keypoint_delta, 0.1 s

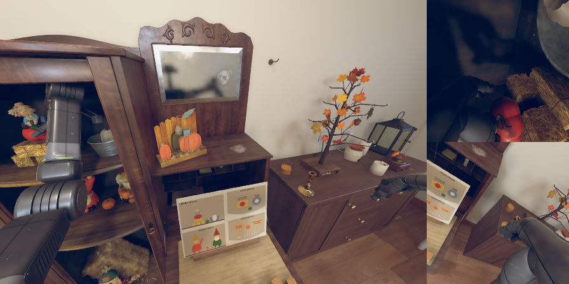R 418 281 202, 0 100 0, -7 0 100, 96, tips 15 -12 123, 21 106 124, 4 106 125, -13 107 122, -28 104 102. L -592 182 480, -74 62 -26, 33 0 -94, 96, tips 15 16 121, 20 -106 124, 4 -111 123, -12 -110 120, -28 -108 100. Base. Camera 767, 0 45 89, 100 0 0

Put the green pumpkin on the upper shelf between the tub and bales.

R500500500 L502501498495498502498497503t500496501i501501499m500504501r500503501l500504502 B500500500
